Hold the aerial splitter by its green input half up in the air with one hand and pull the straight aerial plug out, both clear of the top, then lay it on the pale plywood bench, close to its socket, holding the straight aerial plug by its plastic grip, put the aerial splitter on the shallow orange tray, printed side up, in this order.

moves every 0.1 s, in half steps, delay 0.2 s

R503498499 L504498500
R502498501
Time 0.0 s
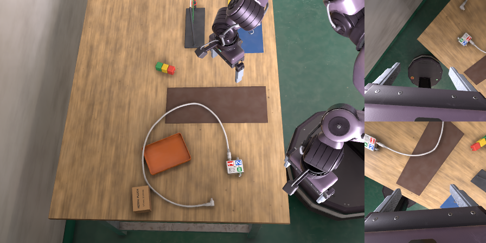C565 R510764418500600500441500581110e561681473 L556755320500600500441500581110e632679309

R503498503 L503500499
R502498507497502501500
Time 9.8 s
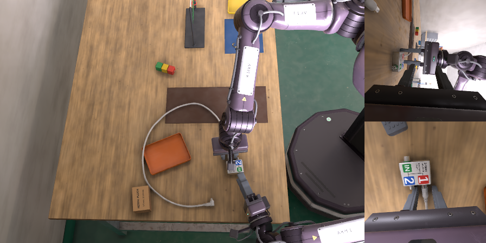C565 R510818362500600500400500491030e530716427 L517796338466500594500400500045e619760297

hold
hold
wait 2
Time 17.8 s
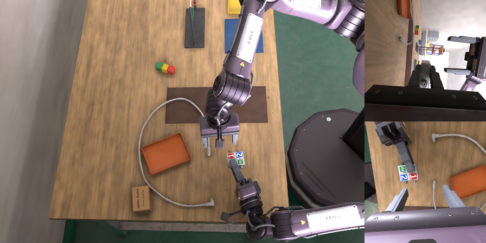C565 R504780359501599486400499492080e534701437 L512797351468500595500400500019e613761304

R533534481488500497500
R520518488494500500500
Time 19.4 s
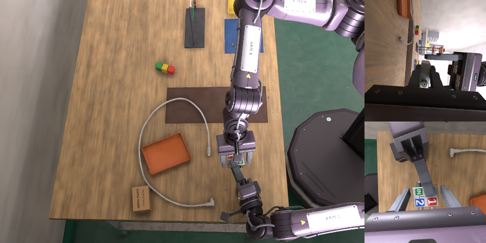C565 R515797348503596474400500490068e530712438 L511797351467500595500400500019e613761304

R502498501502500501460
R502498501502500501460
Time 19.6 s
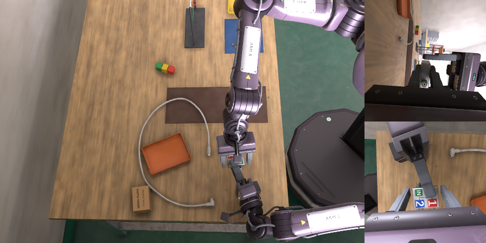C565 R515798348503596474400500490068e530712438 L512797351467500595500400500019e613761304

R503498499500500500460
hold
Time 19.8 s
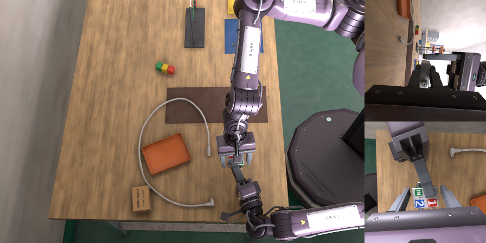C565 R515798348503597474400500490068e530712437 L512797351467500595500400500019e613761304

R504498501500500500460
R502498501500500500490
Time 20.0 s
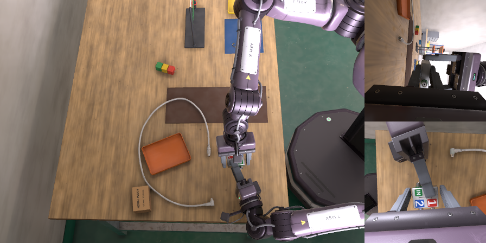C565 R515798348503597474400500490057e530712437 L512797351467500595500400500019e613761304

R503498499500500500490
R503498499500500500490
hold
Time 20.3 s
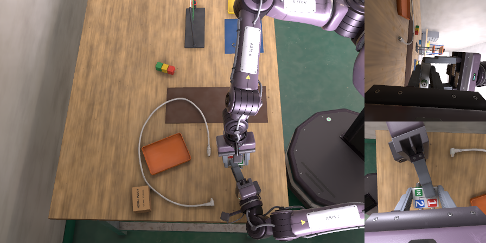C565 R515798348503597474400500490054e530712437 L511797351467500595500400500019e613761304

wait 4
L506498502500500500523
R501498503 L506496500
R499498513 L509496493
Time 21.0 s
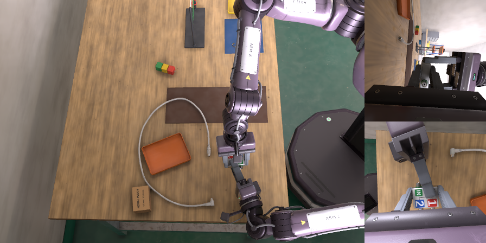C565 R515798348503597474400500490054e530712437 L511797351467500595500400500019e613761304

R492498527499502502500 L512496481
R479500543499504502500 L518496466
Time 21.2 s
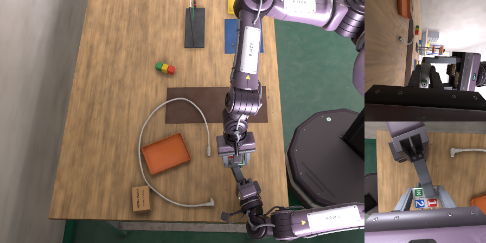C565 R515798349503597474400501490054e530712437 L512796351467500595500400500023e613761304

R460502553500506500500 L522490459
R432506542500516500500 L530474467
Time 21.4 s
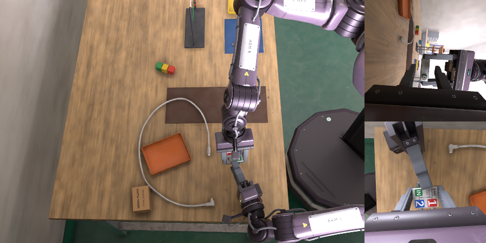C565 R513798352502596474400500491054e530713440 L513796348467500595500400500042e614760303

R408510526502528501500 L534456479
R398512518502532501500 L533448487
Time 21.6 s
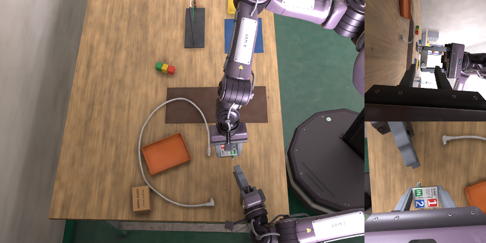C565 R507799358501596473400500495054e530714445 L515795343467500594500400500042e616760301

R397510516500532500500e496508466 L531450493
R396512517499532502500 L524460499
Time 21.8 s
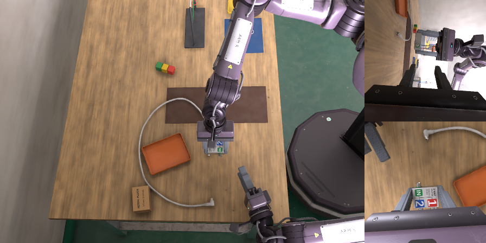C565 R496800361499597474400500506054e530715445 L518790341467500594500400500042e620758295

R396512517499532502500 L517472500
R405520517501530503500
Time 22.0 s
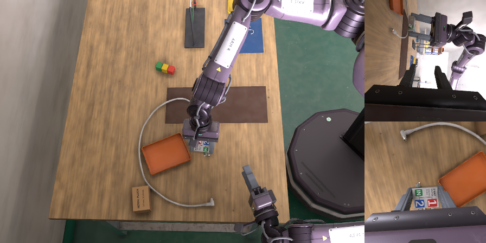C565 R484802362496597474402501518054e530716442 L521785341467501594500400501042e625756290

R418524513501524503500 L504496500
R443520508499518502500
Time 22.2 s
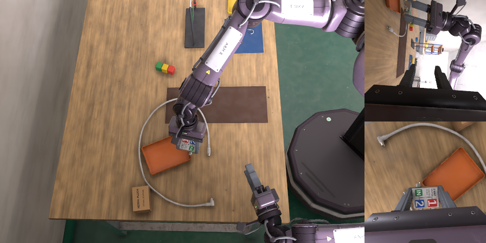C565 R473803365493597475405501530054e529718437 L522783341467500594500400500042e627755288

R468514505499512502500
R488506502
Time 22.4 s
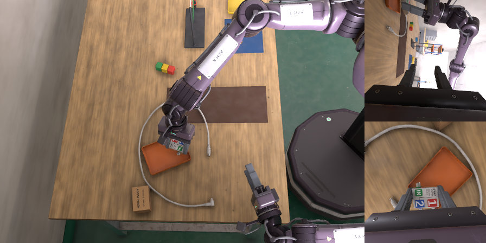C565 R464807366490597476407500538054e529721431 L522783341467500595500400500042e627755288

hold
L504498501
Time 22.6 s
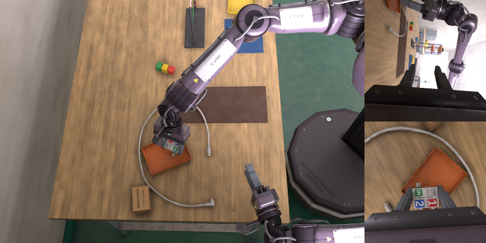C565 R461808367489597476409500541054e529723428 L522783341467500595500400500042e627755288

hold
hold
hold
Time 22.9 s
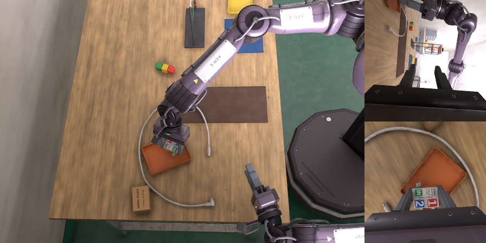C565 R461808366489597476409500541054e529723428 L522783341467500595500400500042e627755288

hold
L503500499
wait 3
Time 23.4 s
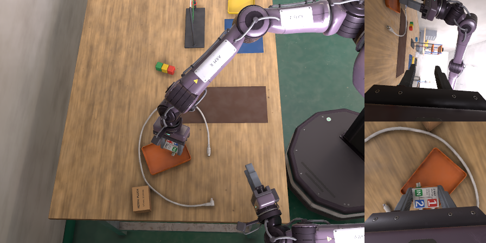C565 R461808366489597476409500541054e529723428 L522783341467500595500400500042e627755288

R503506499
R500514500
R498524499501500498500
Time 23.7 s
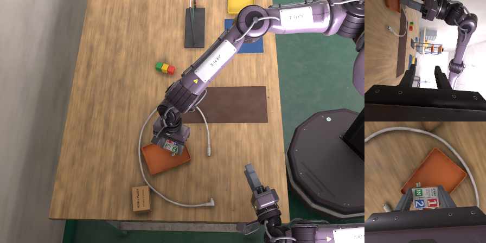C565 R461808366489597476409500541054e529723428 L522783341467500595500400500042e627755288

R498530499
R501526498
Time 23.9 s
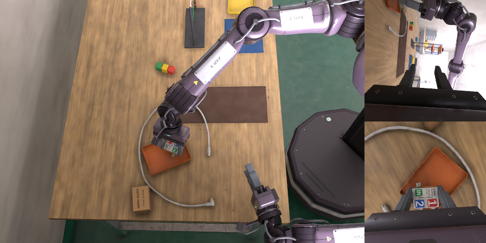C565 R461810366489597476409500541054e529725427 L522783341467500595500400500042e627755288

R504516501
R504504501
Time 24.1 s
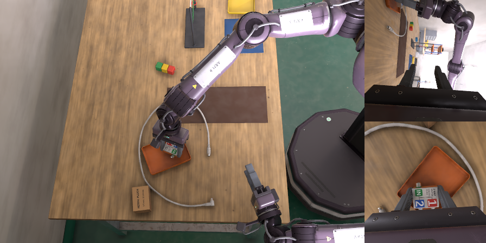C565 R460814366490597477409501541054e529727424 L522783341467500595500400500042e627755288

hold
hold
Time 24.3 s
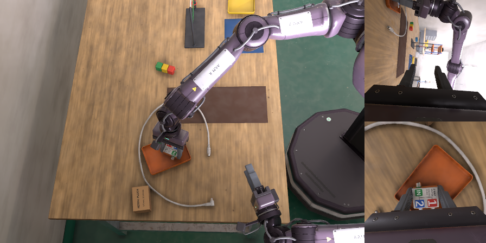C565 R460816366490597477409500541054e529728424 L522783341467500595500400500042e627755288

hold
hold
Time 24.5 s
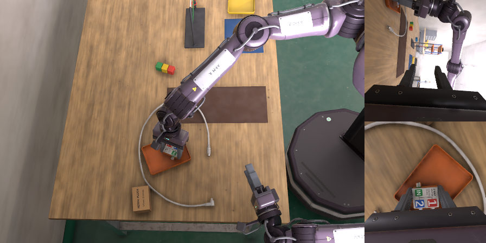C565 R460816366490597477409500541054e529729424 L522783341467500595500400500042e627755288

hold
R506496502
hold
R506496502
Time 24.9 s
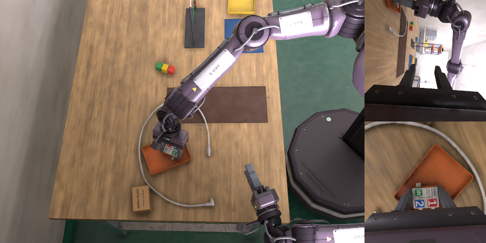C565 R460816366490597477409500541054e529729424 L522783341467500595500400500042e627755288

hold
hold
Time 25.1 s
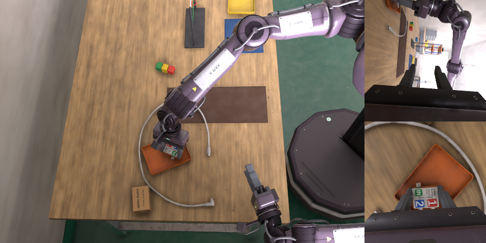C565 R460816366490597477409500541054e529728424 L522783341467500595500400500042e627755288

R504498501500500500514
hold
hold
